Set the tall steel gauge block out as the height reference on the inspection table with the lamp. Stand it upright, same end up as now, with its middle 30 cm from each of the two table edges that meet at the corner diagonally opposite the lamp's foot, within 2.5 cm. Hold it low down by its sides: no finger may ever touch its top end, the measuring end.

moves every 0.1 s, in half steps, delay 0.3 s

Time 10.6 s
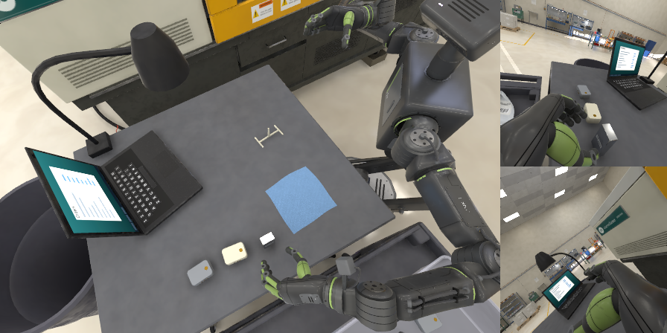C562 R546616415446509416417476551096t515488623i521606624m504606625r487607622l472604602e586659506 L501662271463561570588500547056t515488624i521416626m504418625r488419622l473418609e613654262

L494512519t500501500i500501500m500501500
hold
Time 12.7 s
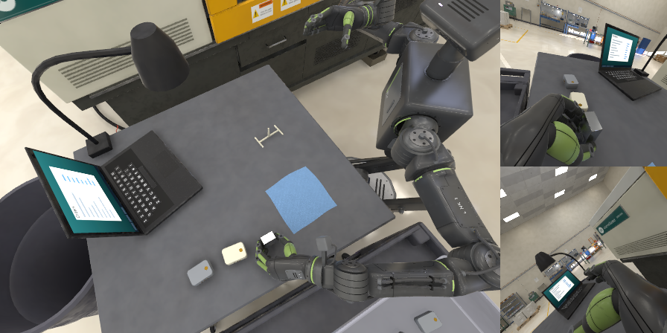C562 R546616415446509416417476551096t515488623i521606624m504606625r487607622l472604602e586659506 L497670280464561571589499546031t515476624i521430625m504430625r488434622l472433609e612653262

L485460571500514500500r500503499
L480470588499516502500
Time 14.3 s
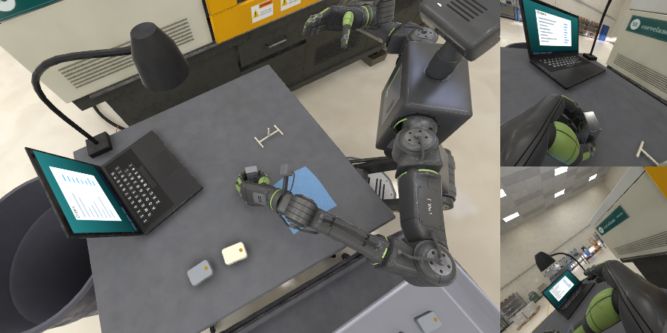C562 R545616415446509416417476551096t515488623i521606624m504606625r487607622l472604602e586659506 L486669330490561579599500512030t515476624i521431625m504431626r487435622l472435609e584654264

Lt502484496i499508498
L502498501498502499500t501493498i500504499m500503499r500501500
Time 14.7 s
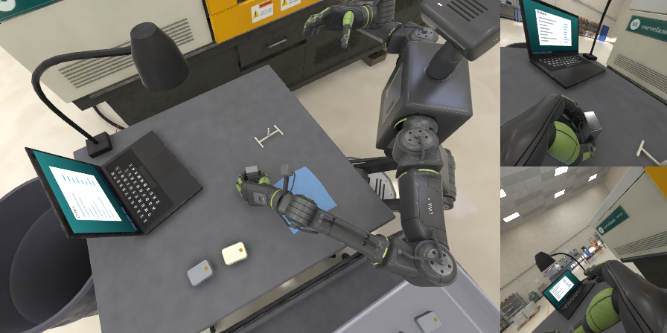C562 R545616415446509416417476551096t515488623i521606624m504606625r487607622l472604602e586659506 L487670330490561579599500513030t515476624i521431625m504431626r487435622l472435609e584654264

L503496499t500504500i500495500m500495500r500495500l500495500
L503496499t500511500i500489500m500488500r500488500l499483500
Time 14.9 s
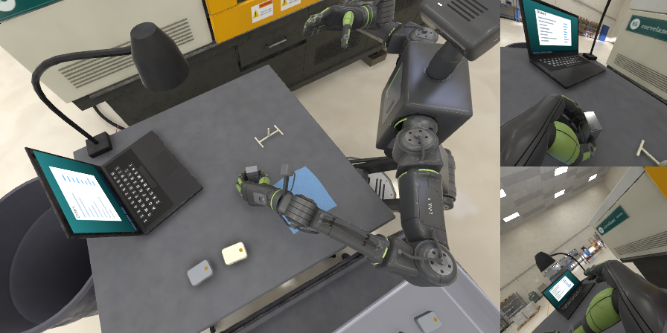C562 R545616415446509416417476551096t515488623i521606624m504606625r487607622l472604602e586659506 L487670330491561579599500512031t516476624i521431625m504431626r487435622l472435609e584654264

L501494496t500522500i500479500m500480500r500473500l498475498
L504488489t500518500m500482499r500477500l499479498
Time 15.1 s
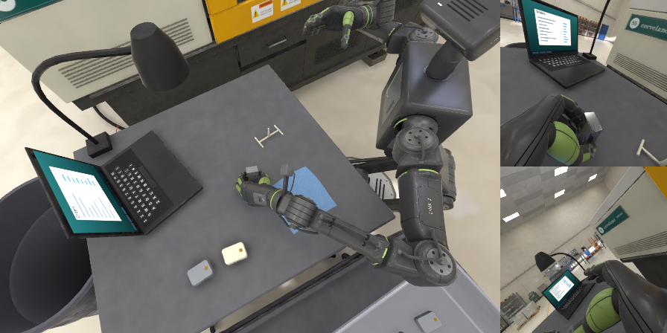C562 R545616415446509416417476551096t515488623i521606624m504606625r487607622l472604602e586659506 L487669330491561579599500512034t515478624i521429625m504429626r487434622l472434609e584654264

L504480480l501489498
L507468466m500496500l502497499
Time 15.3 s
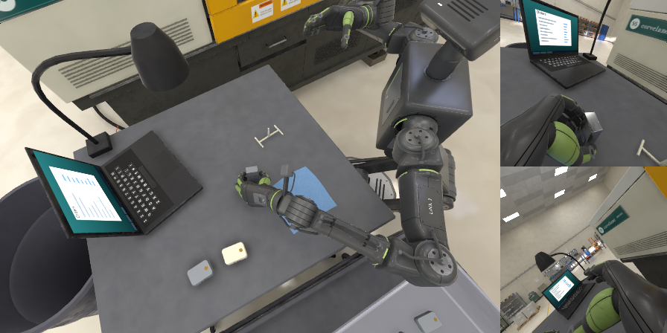C562 R545616415446509416417476551096t515488623i521606624m504606625r487607622l472604602e586659506 L487669329491561579599500512042t515482624i521424625m504424626r487429622l472427610e584654264

L508458456l502499499
L509450448
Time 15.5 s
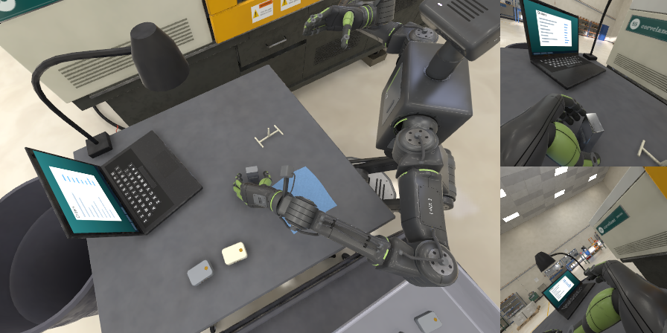C562 R545616415446509416417476551096t515488623i521606624m504606625r487607622l472604602e586659506 L487668328491561579599500512075t515498624i521408625m504408625r487408622l470407608e585654264

L510442444
L510436444l499497499
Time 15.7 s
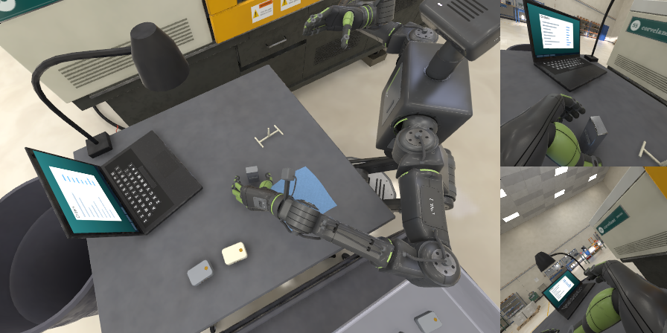C562 R545616415446509416417476551096t515488623i521606624m504606625r487607622l472604602e586659506 L487665325491561579599500512078t515499624i521407625m504407625r487407622l472406608e586654264

L509436448
L507444460
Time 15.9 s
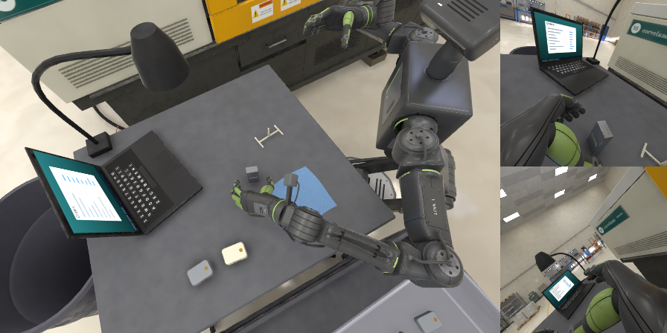C562 R545616415446509416417476551096t515488623i521606624m504606625r487607622l472604602e586659506 L488660319491561579599500512078t515500624i521407625m504406625r487407622l473408608e587653263

L506458475
L504476489
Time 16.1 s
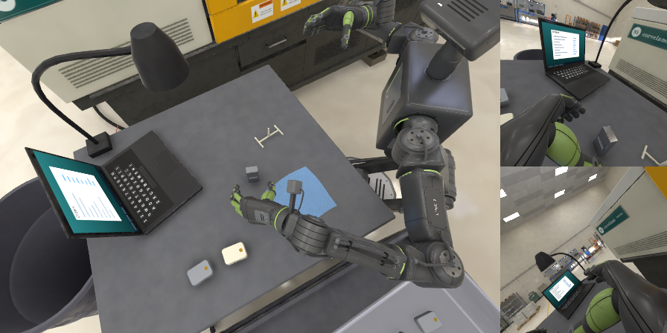C562 R545616415446509416417476551096t515488623i521606624m504606625r487607622l472604602e586659506 L489652311490561579599500512078t515500624i521407625m504406626r487406622l473407608e586654264

hold
hold
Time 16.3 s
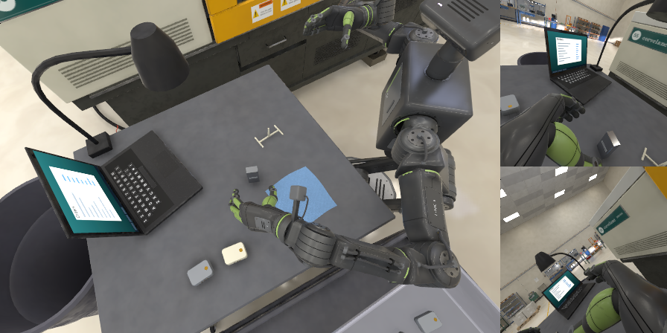C562 R545616415446509416417476551096t515488623i521606624m504606625r487607622l472604602e586659506 L489646307491561579599500512078t515500624i521407625m504406626r487406622l472406607e584654264

hold
hold
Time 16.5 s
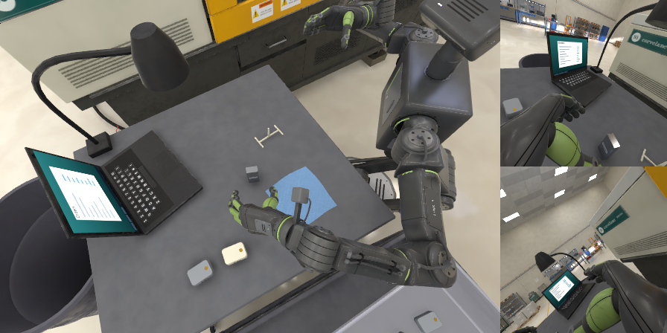C562 R545616415446509416417476551096t515488623i521606624m504606625r487607622l472604602e586659506 L490644305491561579599500512078t515500624i521407625m504406626r487406622l472405607e584654264

hold
L503494503
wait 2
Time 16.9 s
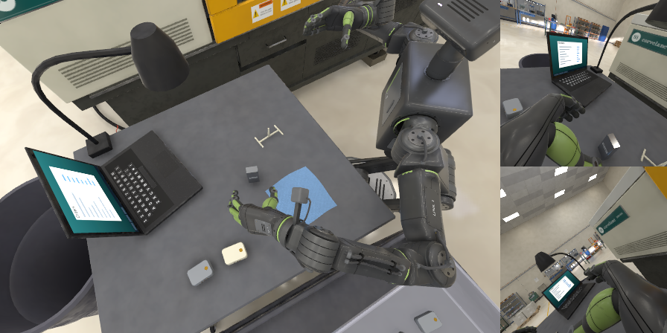C562 R545616415446509416417476551096t515488623i521606624m504606625r487607622l472604602e586659506 L489645306491561579599500512078t515500624i521407625m504406626r487406622l472405607e584654264

hold
hold
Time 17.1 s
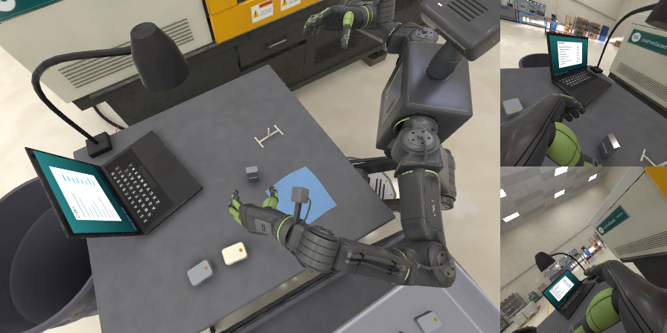C562 R545616415446509416417476551096t515488623i521606624m504606625r487607622l472604602e586659506 L490644306491561579599500512078t515500624i521407625m504406626r487406622l472405607e584654264

hold
hold
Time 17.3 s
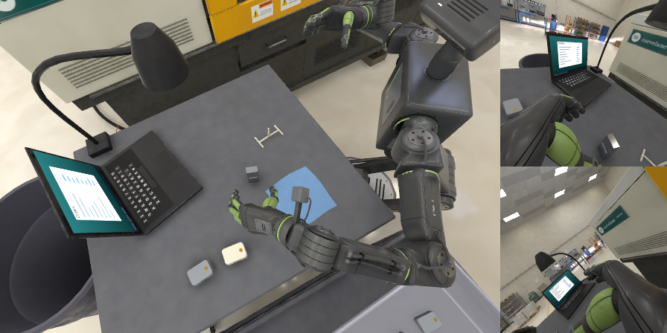C562 R545616415446509416417476551096t515488623i521606624m504606625r487607622l472604602e586659506 L490644306491561579599500512078t515500624i521407625m504406626r487406622l472405607e584654264

hold
hold
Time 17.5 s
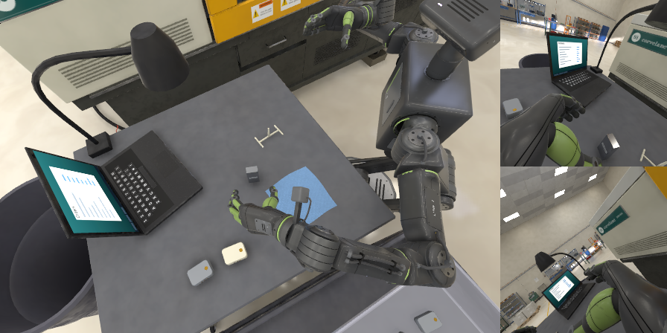C562 R545616415446509416417476551096t515488623i521606624m504606625r487607622l472604602e586659506 L490644306491561579599500512078t515500624i521407625m504406626r487406622l472405607e584654264

hold
hold
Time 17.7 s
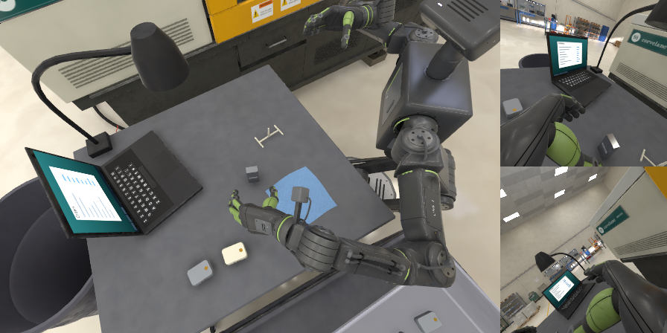C562 R545616415446509416417476551096t515488623i521606624m504606625r487607622l472604602e586659506 L490644306491561579599500512078t515500624i521407625m504406626r487406622l472405607e584654264

hold
hold
